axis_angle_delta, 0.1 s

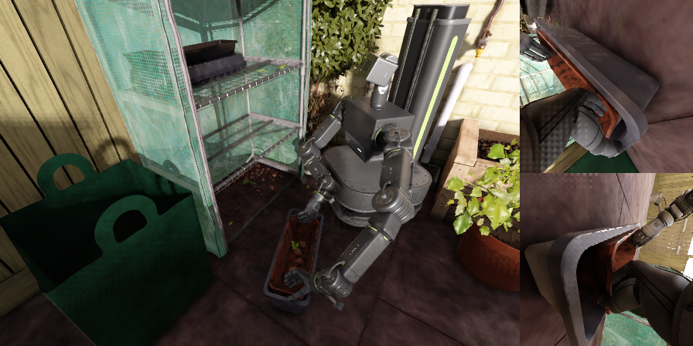R 434 185 127, 67 -31 -68, 32 94 -12, 0, tips 13 35 104, 17 47 105, 4 44 105, -10 39 102, -23 43 92. L 567 512 121, 82 3 -58, 22 91 35, 53, tips 11 -6 104, 18 -71 105, 3 -72 106, -10 -72 102, -24 -73 91. Camera 714 973 962, -11 -81 -57, -99 16 -4

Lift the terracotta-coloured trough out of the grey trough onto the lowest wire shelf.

right position: -0.6 -1.2 0.0; rotation: -0.57 0.71 -0.41 0.2; thumb: -0.3 1.5 -0.7; index: -0.1 -0.8 -0.3; middle: 0.0 -0.7 -0.4; ring: 0.1 -0.1 0.0; little: 0.0 0.0 0.0
left position: 0.0 -0.1 -0.4; rotation: -0.75 0.64 -0.17 0.8; gripper: 3.8; thumb: 1.3 -0.8 0.0; index: 0.0 0.0 0.0; middle: 0.0 0.0 0.0; ring: 0.0 0.0 0.0; little: 0.0 0.0 0.0
